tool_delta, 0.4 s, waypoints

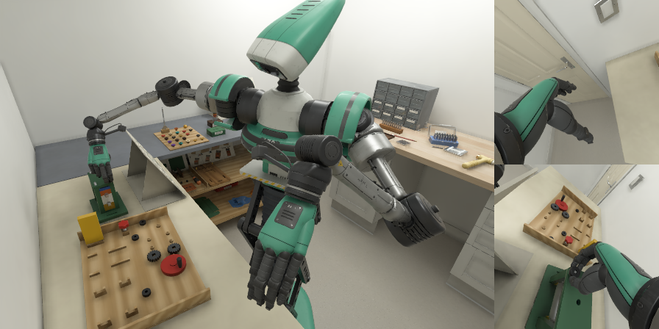R -549 603 969, 0 100 0, 41 0 -91, 16, tips 13 32 124, 23 63 125, 6 63 124, -10 40 62, -21 39 56. L 51 397 341, 0 100 0, 55 0 84, 96, tips 15 12 123, 21 -106 124, 4 -106 125, -13 -107 122, -28 -104 102. Base. Camera 1631, 1 48 88, 100 -2 0

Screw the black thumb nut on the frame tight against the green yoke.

R500501499500499533485t507538481i497481492m499481491r500500496l501501498 L499500500500500500500 B500500500
